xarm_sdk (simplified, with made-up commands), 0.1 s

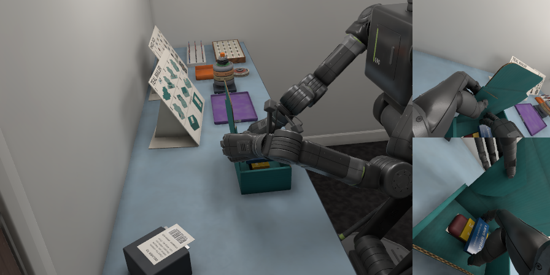R 479 99 960, 1 -21 -98, 100 2 0, 93, tips 14 -7 124, 24 101 125, 6 101 125, -10 43 56, -22 41 51. L 560 178 1079, 0 -93 -37, -100 -2 6, 1, tips 17 -36 122, 20 -52 125, 5 -52 123, -12 -53 119, -28 -54 108. Base. Camera 636 1141 1617, 1 -88 -48, -100 4 -8
right.set_servo_cartesian([479.0, 98.8, 960.2, 179.9, 12.1, 91.1])
right.set_gripper_position(821)
right.move_thumb(14.2, -6.6, 123.8)
right.move_index(24.2, 101.4, 124.8)
right.move_middle(6.3, 101.0, 125.1)
right.move_ring(-10.0, 42.9, 55.9)
right.move_little(-21.8, 41.4, 50.7)
left.set_servo_cartesian([560.3, 177.6, 1079.2, 170.3, -68.2, -79.8])
left.set_gripper_position(11)
left.move_thumb(16.9, -35.8, 122.2)
left.move_index(20.5, -51.8, 124.8)
left.move_middle(5.3, -52.1, 122.9)
left.move_ring(-12.2, -52.8, 118.7)
left.move_little(-27.6, -54.3, 108.2)
base.move(0.0, 0.0, 0.0)

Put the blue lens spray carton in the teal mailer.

right.set_servo_cartesian([479.6, 98.3, 975.4, 179.9, 11.8, 91.1])
right.set_gripper_position(850)
right.move_thumb(14.2, -11.1, 122.9)
right.move_index(23.2, 103.7, 124.8)
right.move_middle(6.3, 104.7, 125.1)
right.move_ring(-10.0, 40.6, 60.6)
right.move_little(-21.3, 39.8, 55.4)
left.set_servo_cartesian([559.9, 178.0, 1071.0, 168.8, -67.6, -78.4])
left.set_gripper_position(0)
left.move_thumb(13.5, -64.3, 108.6)
left.move_index(18.6, -29.9, 112.8)
left.move_middle(4.9, -38.9, 114.8)
left.move_ring(-11.9, -49.6, 117.1)
left.move_little(-27.6, -54.1, 108.1)
base.move(0.0, -0.2, 0.0)
